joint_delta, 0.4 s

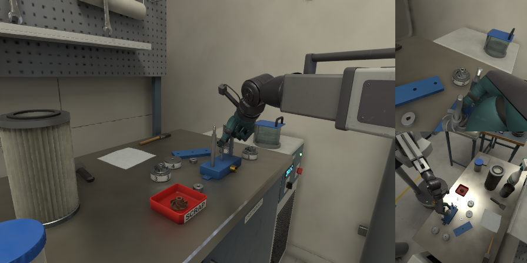R joints 19 88 100 -17 -49 71, 731 -247 98, 44 21 -87, 29 -95 -8, 18, tips 17 18 122, 15 69 123, 7 33 73, -8 30 66, -17 31 58. Torso joints 694. Base. Camera 330 340 319, 64 -72 -26, -74 -67 4

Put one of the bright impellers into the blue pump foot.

R500454503488543519484t501517496i502484497m500500499r500500498l501500499 B500500500
